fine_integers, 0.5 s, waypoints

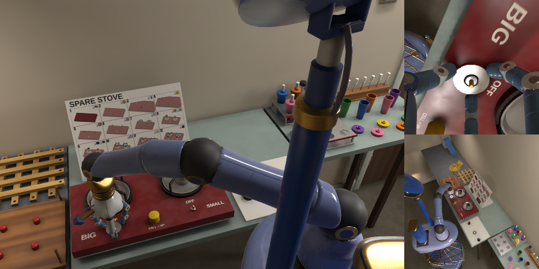R 197 581 70, 0 0 -100, 94 33 0, 44, tips 0 -30 146, 25 15 146, -27 15 146. Base. Camera -447 292 948, 78 2 -63, 2 -100 -1
19675,58117,6955,-18171,-25586,59,4352,0,-2965,14641,2535,1470,14619,-2656,1465,14609,0,0,0

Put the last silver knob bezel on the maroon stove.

20840,55394,10810,-18173,-25588,63,5573,0,-3602,14633,3119,1819,14618,-3122,1720,14608,-8,-1,0
